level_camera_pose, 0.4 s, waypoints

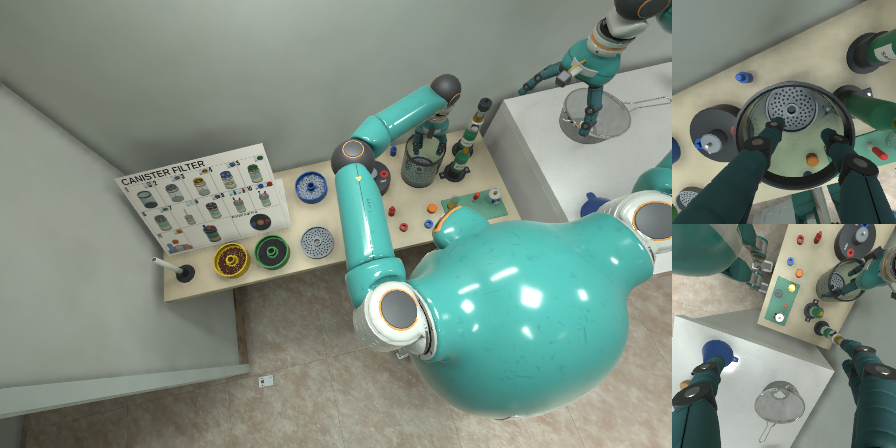R 418 571 480, -1 100 0, -59 0 81, 126, tips 0 -75 146, 12 74 147, -12 74 147. L 198 840 582, -5 100 3, 97 6 -23, 45, tips 0 52 153, 12 -7 155, -12 -14 156. Base. Camera 988, -8 93 37, 100 8 0
R605643370499600500441500581126t500500500i500500500m500500500 L549710395495600503597506477045t500500500i500500500m500500500 B500500500

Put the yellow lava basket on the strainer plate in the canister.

R604643370499600499441500581126 L548700395495600502597506477050t500505498i500496501
